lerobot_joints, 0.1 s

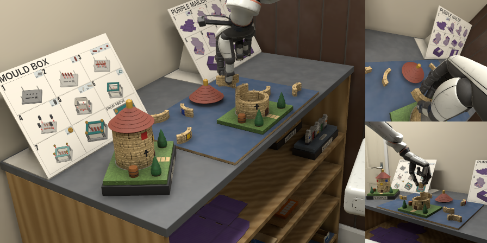R joints -5 -1 113 -58 65 65, 578 -59 147, 2 1 -100, 54 -84 0, 10, tips 22 50 176, 33 82 178, 8 81 178, -14 60 80, -31 59 73. Torso joints 430. Base. Camera 31 1316 708, 41 -80 -43, -90 -43 -6
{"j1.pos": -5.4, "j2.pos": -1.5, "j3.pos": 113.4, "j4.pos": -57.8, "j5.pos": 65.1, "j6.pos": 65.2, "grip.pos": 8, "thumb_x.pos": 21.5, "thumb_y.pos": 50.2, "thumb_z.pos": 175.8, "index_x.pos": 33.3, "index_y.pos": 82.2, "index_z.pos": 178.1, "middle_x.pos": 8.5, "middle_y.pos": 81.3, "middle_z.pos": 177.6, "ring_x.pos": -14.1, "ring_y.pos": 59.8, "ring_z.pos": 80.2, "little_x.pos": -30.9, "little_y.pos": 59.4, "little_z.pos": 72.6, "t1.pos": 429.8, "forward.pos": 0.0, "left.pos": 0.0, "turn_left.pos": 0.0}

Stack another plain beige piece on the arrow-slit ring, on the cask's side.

{"j1.pos": -8.1, "j2.pos": 0.7, "j3.pos": 110.6, "j4.pos": -62.2, "j5.pos": 78.3, "j6.pos": 72.9, "grip.pos": 0, "thumb_x.pos": 22.5, "thumb_y.pos": 61.6, "thumb_z.pos": 172.6, "index_x.pos": 32.4, "index_y.pos": 77.1, "index_z.pos": 176.5, "middle_x.pos": 8.1, "middle_y.pos": 75.5, "middle_z.pos": 175.0, "ring_x.pos": -15.1, "ring_y.pos": 61.6, "ring_z.pos": 79.3, "little_x.pos": -30.3, "little_y.pos": 59.3, "little_z.pos": 72.5, "t1.pos": 429.8, "forward.pos": 0.0, "left.pos": 0.0, "turn_left.pos": 0.0}
